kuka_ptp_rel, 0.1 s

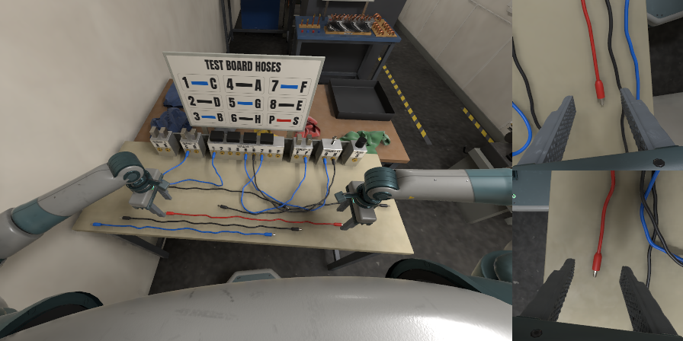R joints 58 71 -100 134 -127 70 -11, 341 -348 79, 0 0 -100, 99 -14 0, 60. L joints 32 55 -55 120 57 -91 134, 449 320 79, 0 0 -100, -99 17 0, 60. Torso joints 901. Base. Head -5 56. Camera 124 -6 764, 56 -5 -83, -9 -100 0

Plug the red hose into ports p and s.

R: PTP_REL {A1 0.05, A2 0.02, A3 0.06, A4 -0.04, A5 0.18, A6 0.04, A7 0.07}
L: PTP_REL {A1 -0.08, A2 0.08, A3 0.06, A4 0.05, A5 0.05, A6 0.06, A7 0.19}
